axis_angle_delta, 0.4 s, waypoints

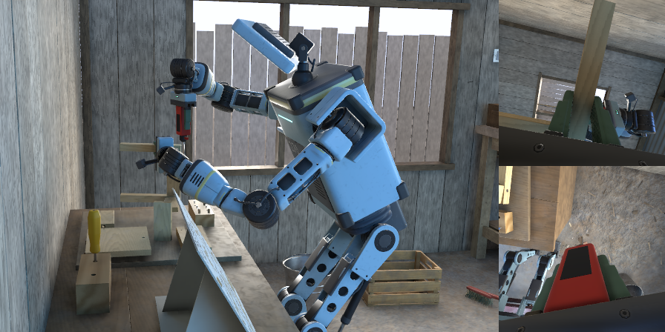R 460 -312 1080, -2 -1 -100, 40 -92 0, 42. L 571 -90 1037, 17 -99 3, -1 3 100, 23. Base. Camera 703 1909 1405, -21 -95 -21, -98 21 2

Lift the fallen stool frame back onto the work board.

right position: 0.0 0.1 0.1; gripper: 3.0
left position: -0.1 -0.1 -2.8; rotation: 0.72 0.69 0.08 0.1; gripper: 1.2
base: 0.0 0.0 0.0
